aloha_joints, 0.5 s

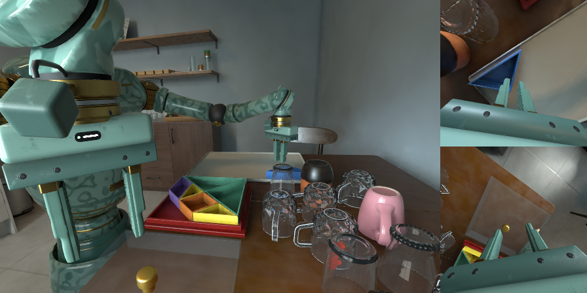R joints 135 52 -120 91 -105 101 -145, 564 -338 173, 0 -1 -100, -54 -84 1, 50. L joints 82 28 -48 63 107 -134 -52, 656 286 71, -1 0 -100, -84 55 1, 18. Torso joints 187. Base. Camera 754 -465 310, -39 89 -25, 92 39 -5
[1.439, 0.494, -0.837, 1.095, 1.860, -2.336, -0.900, 0.16, 2.354, 0.911, -2.089, 1.596, -1.825, 1.767, -2.526, 0.45, 0.187, 0.000, 0.000, 0.000]

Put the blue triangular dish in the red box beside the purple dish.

[1.388, 0.482, -0.823, 1.081, 1.762, -2.250, -0.972, 0.16, 2.354, 0.911, -2.089, 1.596, -1.825, 1.767, -2.526, 0.45, 0.187, 0.000, 0.000, 0.000]
